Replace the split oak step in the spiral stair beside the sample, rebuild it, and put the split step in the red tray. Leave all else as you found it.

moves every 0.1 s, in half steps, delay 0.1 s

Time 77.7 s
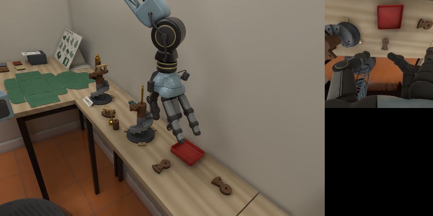C529 R510587397503600499563497423049t500463676i530624657m500535679r470618663e423443413

R457422567496500502500
R454428571r500504496
R453432573
R453440576
R453458576
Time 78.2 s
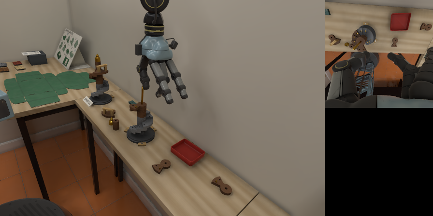C529 R498566415503600498563496423049t500463676i530624657m500535679r470624657e402433415

R457482571
R469518551499500503500
R481550531
R492574514
R497582504
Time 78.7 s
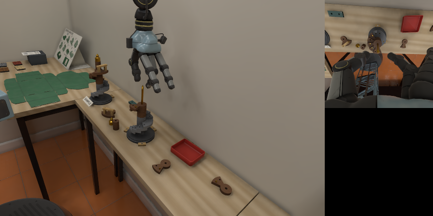C529 R490570430502600497563497423049t500463676i530625657m500535679r470625657e395431418

R500586500
R501582502
R500562500
R499540498
R499518498
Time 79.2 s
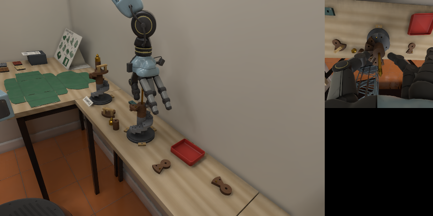C529 R489590430502600497563497423049t500463676i530625657m500535679r470625657e405439426

R500506500
hold
hold
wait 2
R501502502t500503500m500496499
R501504502t500505500m500494499
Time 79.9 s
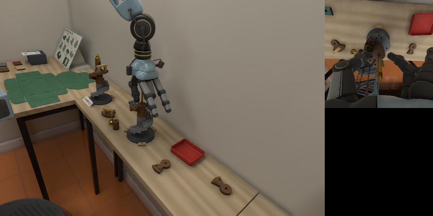C529 R489591429502600498563497423049t500463676i530625657m500535679r470625657e406439426

R501504502m500494500
R500502500t500505500m500495500
Rt500505500m500496500
Rt500505500m500495500
Rt500505500m500500501
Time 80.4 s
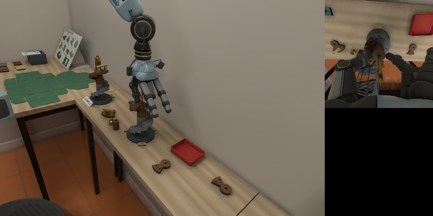C529 R490592430502600498563497423036t500469676i530625657m500528678r470625657e407440427

Rt500501500m500498500
Rt500503499i500497502m500493498r500497503
Rt500505498i500493506m500488496r500493506
Rt500507498i500493506m500487496r500493506
Rt500508498i500492506m500487496r500492506
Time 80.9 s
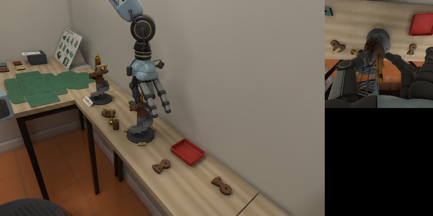C529 R490592430502600498563497423033t500471676i530622659m500527678r470622659e407440427

R500498500i500492506r500492506
R500488500i500492506r500492506
R500476500i500492505r500492505
R500456500i500492505r500492505
R500438500i500492505r500492505
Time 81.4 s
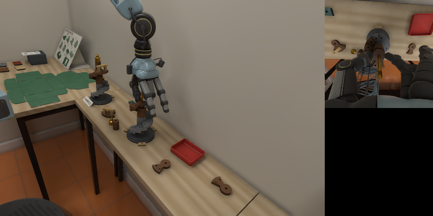C529 R490590430502600498563497423032t500472676i530610668m500527678r470610668e406439426

R499430498i500492505r500492505
R499428498i500492504r500492505
R500432500
R500436496498502501500i500495502r500497501
R504450482498508501500
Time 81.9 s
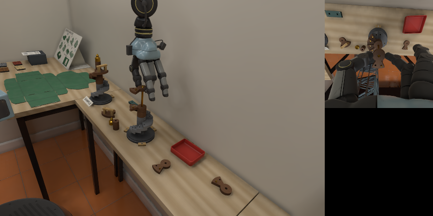C529 R490573430502600498563497423032t500472676i530599674m500527678r470600674e396432419

R511468462500518500500
R520490437500528500500i500498501r500497501
R524506419500534500500
R525526416501536502500
R522542420500536500500
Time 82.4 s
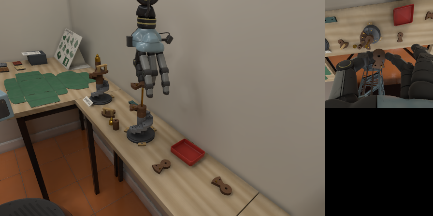C529 R493565417502600497547497412032t500472676i530595676m500527678r470596676e396430415

R520562432500536500500
R516574446500536500500
R513582457500536500500
R510586465499536498500
R506590474499536498500
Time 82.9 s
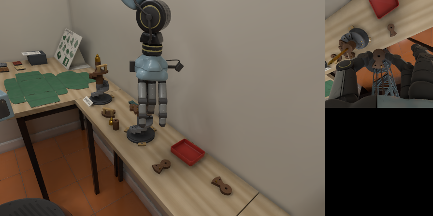C529 R498582400500600498515498401032t500472676i530595676m500527678r470595676e410438419

R506592481499536498500
R504592486501536497500e556554527
R501594490501536497500
R502594495502536499500
R502590499502534499500
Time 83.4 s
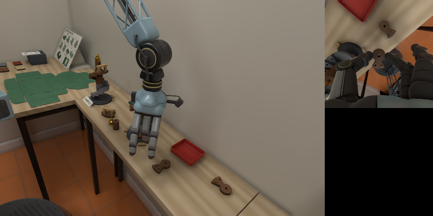C529 R499607394500600498481498402032t500472676i530595676m500527678r470595676e427453426

R502578499499520498500
R498562501499506498500
R498542501
R499524498
R500510500
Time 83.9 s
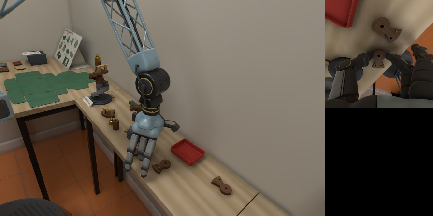C529 R499626394499600498465497406032t500472676i530595676m500527678r470595676e438464428

hold
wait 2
R500498500t500504499m500494498
Rt500501500m500499500
Rt500499500m500501500
R500498500
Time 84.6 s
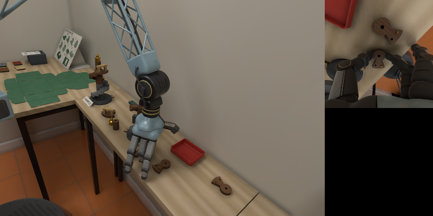C529 R500628394500600498465498406033t500471676i530595676m500527678r470595676e439465428

Rt500499500m500501500
R500496500t500498500
R500490500t500494500i500502499m500505500r500502499
R498482501t500493500i500515492m500506500r500515492
R498468501i500520489r500520489
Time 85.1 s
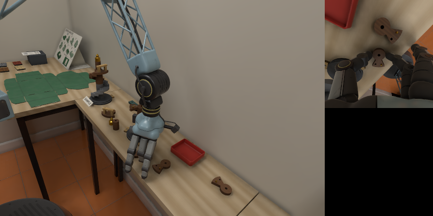C529 R500626394500600498465498406038t500469676i530595676m500530678r470595676e438464428

R498454501t500497500i500520488m500502500r500520488
R498430501500490500500i500516489r500516489
R498410501500482500500i500511491r500511491
R499400503500478500500i500507494r500507494
R498400508498476501500
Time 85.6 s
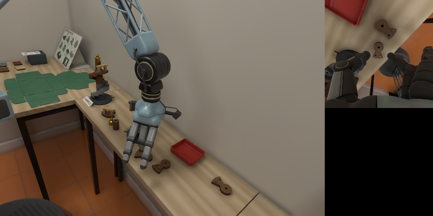C529 R499611394501600498472498404048t500463676i530621661m500535678r470621661e429455427

R496400514499476503500i500502498r500502498
R494400519499476503500
R493402524498476501500
R490406535498476501500
R486412546499476503500
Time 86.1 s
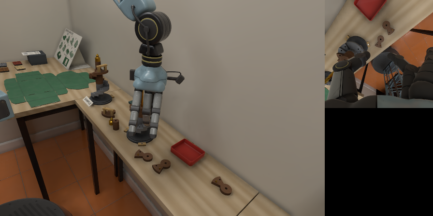C529 R498584398501600497493498400048t500463676i530624657m500534678r470624657e411440422

R484422559499476503500
R480438572498476501500
R475456584498476501500
R474476587499478503500
R479492582501480502500
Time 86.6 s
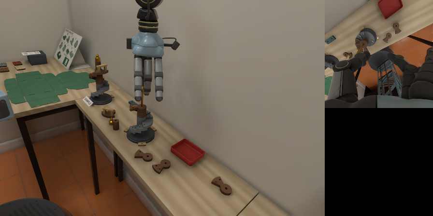C529 R493565415501600497516496401048t500463676i530624657m500534678r470624657e395432420

R483516561500482500500
R489538538500486500500
R496558518501492502500
R500568504
R500572500
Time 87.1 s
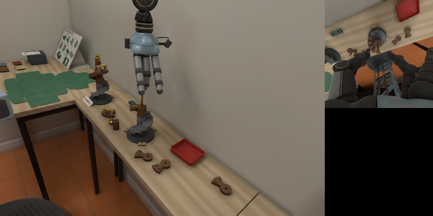C529 R490571430501600496530496405048t500463676i530624657m500534678r470624657e395434425

R500570500
R500568500
R500562500
R500546500
R498528501
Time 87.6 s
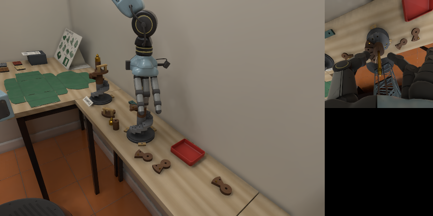C529 R490590430500600496530496405048t500463676i530624657m500534678r470624657e405441431

R499514498
hold
hold
hold
hold
R500502500t500502500m500498500
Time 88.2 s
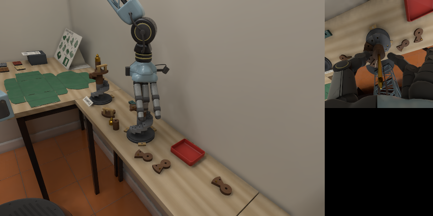C529 R490594429501600497530497405048t500463676i530624657m500534678r470624657e407443432

R501504502499498498500t500505500m500494500
R501504502
Rt500505500m500494500
Rt500505500m500494500
Rt500505500m500494500
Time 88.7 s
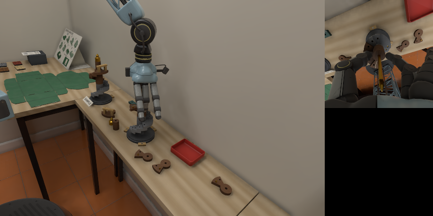C529 R490595430502600496531496405037t500468676i530624657m500529678r470624657e407443433

Rt500505500m500499500
R500500500t500502499m500495498
Rt500504499i500496504m500490497r500496504
Rt500507497i500493506m500485495r500493506
Ri500493506r500493506
Rt500508498i500492506r500492506
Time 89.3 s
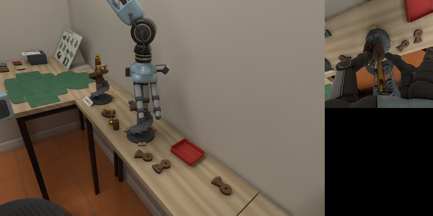C529 R490595430502600496530496405033t500471676i530622660m500527678r470622660e407443433

Rt500508498i500492506r500492506
Ri500492506r500492506
Ri500492505r500492505
Ri500492505r500492505
Ri500492505r500492505
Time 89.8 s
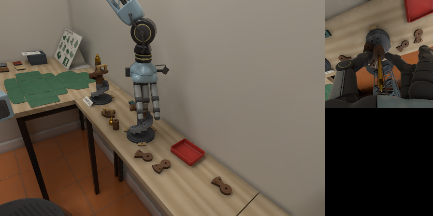C529 R490595430502600496530496405032t500471676i530611668m500526678r470611668e407443433

Ri500492505r500492505
hold
hold
R498486501
R498470501
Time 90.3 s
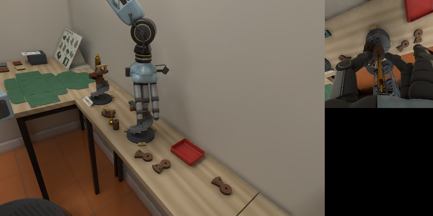C529 R490595430502600496530496405032t500471676i530600675m500526678r470600675e407443433

R500450500
R500434500
R500424500
R497422499
R500424500
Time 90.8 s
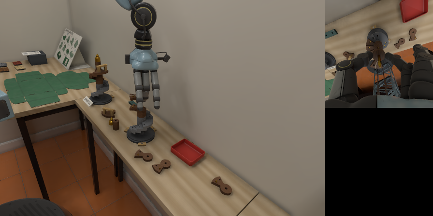C529 R490581430502600497530496405032t500471676i530599675m500527678r470599675e399437428

R502428499
R512444493
R526466486
R550496475
R568518465500502500500
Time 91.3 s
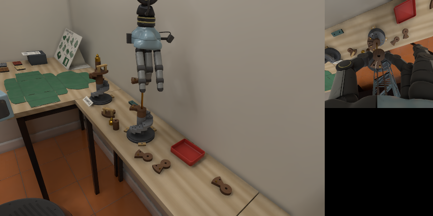C529 R492564428502600496531496405032t500471676i530599675m500526678r470599675e394433423

R578536460501510497500
R580544459503516494500
R578550460501522490500
R576554461500524488500e563546523
R574558464500524488500e562548521
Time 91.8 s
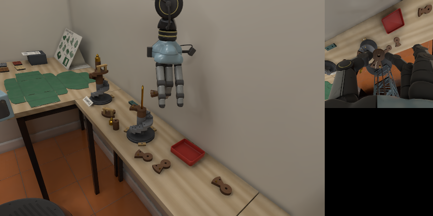C529 R512573418504600497520496402032t500471676i530599675m500526678r470599675e411442427

R571562463500526488500e561550517
R568570465500526487500e559552516
R561576469500524487500e556554515
R551582477500522487500
R543588479499520489500
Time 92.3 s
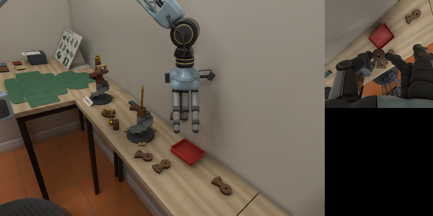C529 R531591408512599495497495400032t500471676i530599675m500526678r470599675e429457431

R533590485
R522588490500504496500
R511570494
R504548498
R500524500
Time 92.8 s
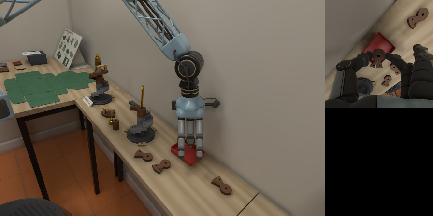C529 R539614404516598493487495401032t500471676i530599675m500526678r470599675e442472433

hold
hold
hold
R502514499
R504526495
